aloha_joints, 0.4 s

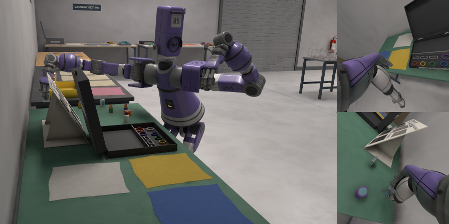R joints 129 95 -84 61 117 -80 -77, 400 -639 96, 11 -14 -98, 77 63 0, 7, tips 15 33 124, 23 56 125, 6 55 125, -10 41 58. L joints 28 88 60 123 99 -106 33, 351 364 274, 0 0 -100, -100 0 0, 96, tips 15 12 123, 21 -106 124, 4 -106 125, -13 -107 122. Torso joints 326. Base. Camera 1731 915 556, -85 -46 -27, -49 87 3
[0.497, 1.535, 1.044, 2.153, 1.726, -1.849, 0.576, 1.00, 0.015, 0.012, 0.123, 0.021, -0.106, 0.124, 0.004, -0.106, 0.125, -0.013, -0.107, 0.122, 2.244, 1.652, -1.465, 1.066, 2.043, -1.399, -1.341, 0.08, 0.015, 0.033, 0.124, 0.023, 0.056, 0.125, 0.006, 0.055, 0.125, -0.010, 0.041, 0.058, 0.326, 0.000, 0.000, 0.000]

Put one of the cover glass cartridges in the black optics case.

[0.458, 1.535, 1.082, 2.153, 1.727, -1.847, 0.575, 1.00, 0.015, 0.012, 0.123, 0.021, -0.106, 0.124, 0.004, -0.106, 0.125, -0.013, -0.107, 0.122, 2.319, 1.857, -1.502, 1.465, 1.880, -1.248, -0.916, 0.00, 0.016, 0.047, 0.120, 0.022, 0.049, 0.122, 0.006, 0.047, 0.122, -0.010, 0.042, 0.057, 0.326, 0.000, 0.000, 0.000]
